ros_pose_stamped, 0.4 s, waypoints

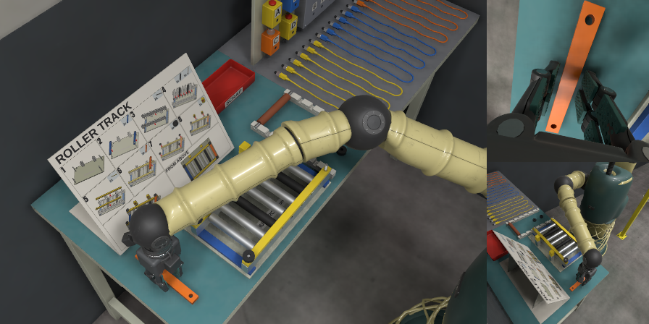R 811 305 13, 0 0 -100, -19 -98 0, 34. Base. Camera 424 652 1151, 27 -51 -82, -88 -47 0
pose: {position: {x: 0.8112, y: 0.3052, z: 0.0130}, orientation: {x: -0.995, y: 0.096, z: 0.000, w: 0.002}}
gripper: {position: 0.0342}
base: {forward: 0.0000, left: 0.0000, turn_left: 0.000}

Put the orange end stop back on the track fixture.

pose: {position: {x: 0.8114, y: 0.3052, z: 0.0128}, orientation: {x: -0.995, y: 0.096, z: 0.000, w: 0.002}}
gripper: {position: 0.0112}
